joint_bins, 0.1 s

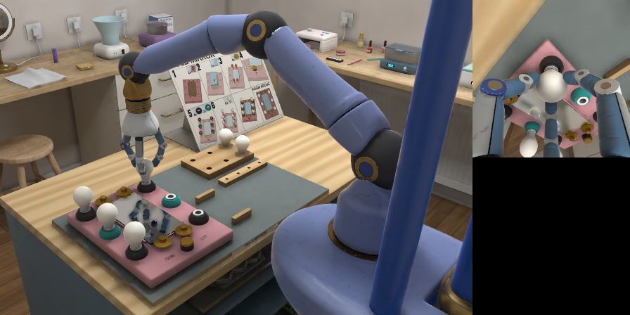R joints 2 54 28 67 -24 66 -170, 604 128 111, -1 0 -100, -96 -28 1, 37, tips 0 -26 146, 23 13 146, -24 13 145. Torso joints 571. Base. Camera -315 753 696, 61 -64 -46, -72 -69 1

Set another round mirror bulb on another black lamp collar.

124 127 120 128 136 126 167 41 128 128 128 128 128 128 128 128 128 128 128 128 128
